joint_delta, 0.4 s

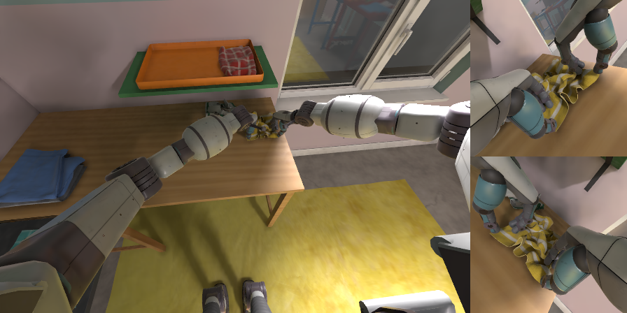R joints 80 50 -104 82 53 -24 39, 769 -305 38, 5 2 -100, 95 31 5, 25, tips 21 35 153, 30 81 154, 6 81 155. L joints 58 10 -68 71 23 -55 41, 769 -154 35, 5 -3 -100, -93 37 -6, 25, tips 21 -35 153, 30 -81 154, 6 -81 154. Torso joints 558. Base. Head -6 54. Camera 114 -7 748, 58 -6 -81, -10 -100 0

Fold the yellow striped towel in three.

R490490507493483496511499t500500500i500500500m500500500 L497496499490496508500501t500500500i500500500m500500500 B500500500 E500500
